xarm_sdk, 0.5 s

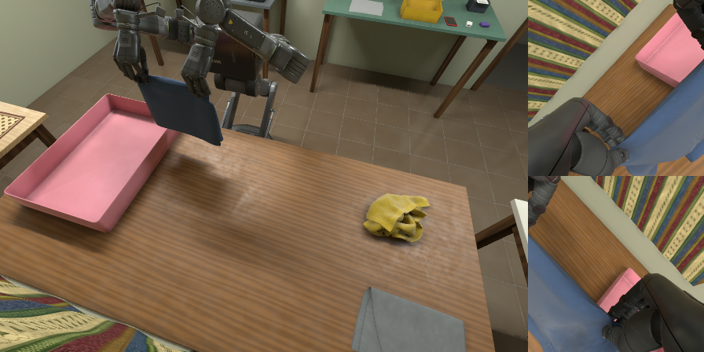R 531 -92 361, -7 -2 -100, 98 21 -7, 2, tips 17 34 125, 22 52 126, 3 51 126, -13 48 122, -27 49 109. L 532 106 362, -7 2 -100, -98 20 7, 4, tips 17 -36 125, 22 -55 127, 6 -54 128, -12 -47 122, -28 -49 109. Base. Camera 1121 496 870, -55 -16 -82, -30 95 2
right.set_servo_cartesian([531.3, -92.2, 360.8, -175.8, 0.1, 102.1])
right.set_gripper_position(19)
right.move_thumb(17.4, 34.2, 124.6)
right.move_index(21.5, 52.0, 126.2)
right.move_middle(2.7, 50.7, 126.2)
right.move_ring(-12.7, 47.8, 121.8)
right.move_little(-27.2, 48.8, 109.5)
left.set_servo_cartesian([531.6, 105.8, 362.2, 175.7, 0.1, -101.8])
left.set_gripper_position(36)
left.move_thumb(16.7, -35.6, 124.6)
left.move_index(22.2, -55.1, 126.8)
left.move_middle(5.6, -54.4, 127.6)
left.move_ring(-12.3, -46.9, 121.6)
left.move_little(-27.9, -48.9, 109.5)
base.move(0.0, 0.0, 0.0)

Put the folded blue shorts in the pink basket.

right.set_servo_cartesian([530.8, -92.2, 361.4, -175.8, 0.2, 102.1])
right.set_gripper_position(0)
right.move_thumb(22.2, 80.2, 98.4)
right.move_index(17.6, 23.6, 111.6)
right.move_middle(5.3, 36.0, 118.0)
right.move_ring(-12.5, 46.9, 121.3)
right.move_little(-28.0, 49.5, 109.4)
left.set_servo_cartesian([531.2, 106.2, 362.9, 175.8, 0.0, -101.8])
left.set_gripper_position(0)
left.move_thumb(22.0, -81.1, 97.4)
left.move_index(18.1, -26.0, 111.7)
left.move_middle(5.6, -36.8, 117.8)
left.move_ring(-12.3, -47.0, 121.7)
base.move(-2.6, -146.5, -0.2)
